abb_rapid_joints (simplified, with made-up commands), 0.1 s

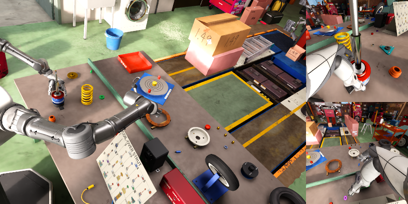R joints 42 124 -50 93 -74 43 -117, 527 -631 1238, 40 29 -87, 52 -85 -4, 104, tips 9 -10 133, 25 112 135, 7 113 135, -11 113 131. L joints 74 54 -93 106 109 -24 6, 568 63 899, -39 -31 -87, -63 78 1, 65, tips 10 4 134, 16 -106 136, 7 -47 79, -11 -44 71. Torso joints 761. Base. Camera -357 -916 2171, 70 21 -68, 46 -86 21
T_ROB_R: MoveAbsJ [42.3,123.6,-50.4,93.0,-74.0,43.1,-116.5], v10, fine, tool0;
T_ROB_R: g_MoveTo 103.7;
T_ROB_R: Set_thumb [8.8,-10.0,133.1];
T_ROB_R: Set_index [24.9,112.3,134.9];
T_ROB_R: Set_middle [6.5,112.7,135.3];
T_ROB_R: Set_ring [-11.4,113.1,131.3];
T_ROB_L: MoveAbsJ [74.2,54.1,-92.6,106.3,109.4,-23.8,6.0], v10, fine, tool0;
T_ROB_L: g_MoveTo 64.7;
T_ROB_L: Set_thumb [9.6,4.2,133.9];
T_ROB_L: Set_index [16.5,-106.1,135.6];
T_ROB_L: Set_middle [7.0,-47.2,79.0];
T_ROB_L: Set_ring [-10.8,-43.5,70.6];
Set_torso [760.7];
Set_base [0.0,0.0,0.0];

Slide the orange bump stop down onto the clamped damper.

T_ROB_L: MoveAbsJ [74.2,54.1,-92.4,106.3,109.6,-24.0,5.9], v10, fine, tool0;
T_ROB_L: g_MoveTo 65.2;
T_ROB_L: Set_thumb [9.3,4.3,133.9];
T_ROB_L: Set_index [16.4,-106.0,135.6];
T_ROB_L: Set_middle [7.0,-47.2,80.3];
T_ROB_L: Set_ring [-11.0,-43.6,70.7];
Set_base [0.1,-0.1,0.0];
